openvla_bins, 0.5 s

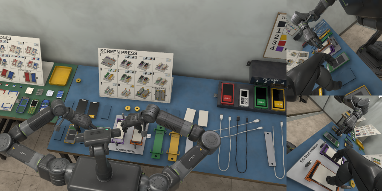R -57 186 1795, 5 52 85, -98 -13 14, 57, tips 16 10 124, 24 83 126, 6 83 125, -10 41 62, -21 39 56. L -305 195 1807, 8 57 82, -98 -11 17, 61, tips 15 -9 125, 23 -84 125, 6 -85 126, -10 -40 66, -21 -39 59. Base. Camera 1635, -6 -57 -82

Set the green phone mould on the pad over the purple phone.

209 148 111 118 126 129 150 128 128 128 128 128 128 128 128 128 128 128 131 128 128 129 128 128 128 128 128 128 161 128 128 128 128 128 128 128 128 128 128 128 128 128 128 128 128 128 128
